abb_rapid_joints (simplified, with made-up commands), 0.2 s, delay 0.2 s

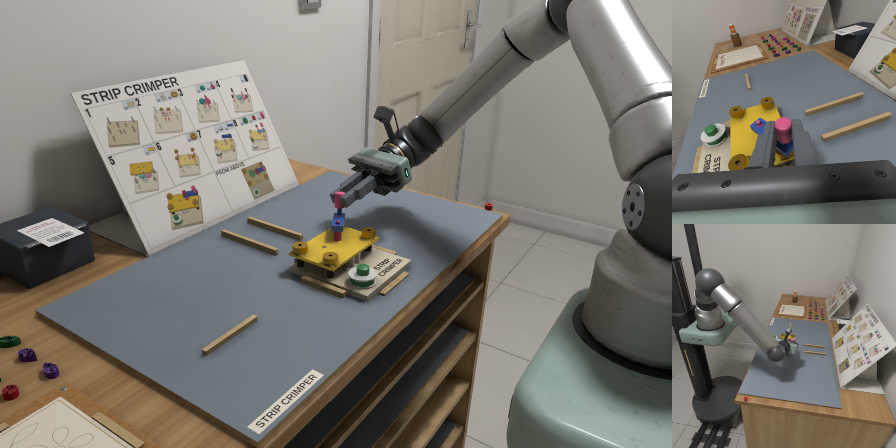R joints 57 57 33 96 42 68 -132, 543 -102 99, 22 92 -33, 96 -26 -7, 17. Torso joints 496. Base. Camera 23 670 486, 51 -74 -43, -82 -57 1
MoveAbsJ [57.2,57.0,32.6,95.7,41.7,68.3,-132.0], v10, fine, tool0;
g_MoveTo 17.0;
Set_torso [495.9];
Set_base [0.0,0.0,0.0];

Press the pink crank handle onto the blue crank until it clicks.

MoveAbsJ [56.9,57.7,32.3,95.7,41.4,67.7,-132.3], v30, fine, tool0;
g_MoveTo 0.0;
